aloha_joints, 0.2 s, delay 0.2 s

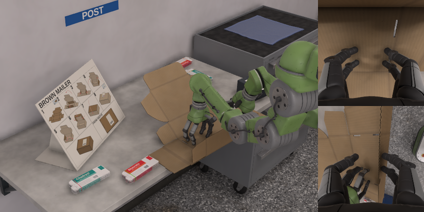R joints -23 -21 55 84 132 116 -19, 509 -63 90, 42 0 -91, -91 0 -42, 53, tips 18 -36 146, 18 33 146, -18 33 146, -18 -36 146. L joints -14 20 31 51 136 126 60, 582 69 18, 1 0 -100, 0 100 0, 60, tips 18 38 147, 18 -38 146, -18 -38 147, -18 38 147. Torso joints 746. Base. Camera -581 1275 1161, 65 -56 -51, -65 -76 0
[-0.250, 0.344, 0.533, 0.891, 2.370, 2.194, 1.049, 0.48, 0.018, 0.038, 0.147, 0.018, -0.038, 0.146, -0.018, -0.038, 0.147, -0.018, 0.038, 0.147, -0.396, -0.371, 0.966, 1.463, 2.303, 2.026, -0.326, 0.42, 0.018, -0.036, 0.146, 0.018, 0.033, 0.146, -0.018, 0.033, 0.146, -0.018, -0.036, 0.146, 0.746, 0.000, 0.000, 0.000]

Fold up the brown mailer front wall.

[-0.250, 0.346, 0.518, 0.884, 2.380, 2.178, 1.053, 0.48, 0.019, 0.038, 0.147, 0.018, -0.038, 0.147, -0.018, -0.038, 0.147, -0.018, 0.038, 0.147, -0.465, -0.555, 1.042, 1.623, 2.221, 2.122, -0.328, 0.44, 0.018, -0.036, 0.146, 0.018, 0.036, 0.146, -0.018, 0.033, 0.146, -0.018, -0.036, 0.146, 0.746, 0.000, 0.000, 0.000]
